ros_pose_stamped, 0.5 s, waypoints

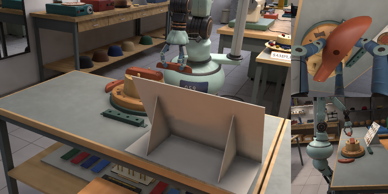R 290 -94 204, 10 -3 -99, 93 -36 10, 65, tips 0 -40 149, 36 19 147, -36 20 147. Base. Camera 1563 -50 591, -91 -12 -39, -14 99 2
pose: {position: {x: 0.2904, y: -0.0942, z: 0.2038}, orientation: {x: 0.825, y: 0.563, z: 0.033, w: 0.039}}
gripper: {position: 0.0649}
thumb: {thumb_x: 0.0000, thumb_y: -0.0397, thumb_z: 0.1488}
index: {index_x: 0.0360, index_y: 0.0195, index_z: 0.1467}
middle: {middle_x: -0.0358, middle_y: 0.0196, middle_z: 0.1466}
base: {forward: 0.0000, left: 0.0000, turn_left: 0.000}

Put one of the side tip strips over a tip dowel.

pose: {position: {x: 0.2336, y: -0.2037, z: 0.2045}, orientation: {x: 0.826, y: 0.561, z: 0.028, w: 0.043}}
gripper: {position: 0.0500}
thumb: {thumb_x: 0.0000, thumb_y: -0.0243, thumb_z: 0.1454}
index: {index_x: 0.0298, index_y: 0.0087, index_z: 0.1446}
middle: {middle_x: -0.0296, middle_y: 0.0088, middle_z: 0.1446}
base: {forward: 0.0000, left: 0.0001, turn_left: 0.000}
